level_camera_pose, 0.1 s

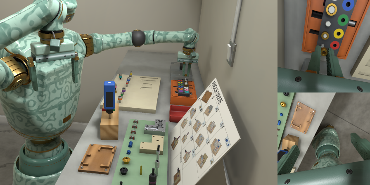R -234 319 780, 0 100 0, -83 0 -56, 110. L 285 530 1487, -1 100 0, -99 -1 11, 14. Base. Camera 631, 2 40 92, 100 -4 0
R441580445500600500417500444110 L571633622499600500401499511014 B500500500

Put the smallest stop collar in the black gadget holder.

L572635622500600500401500511000
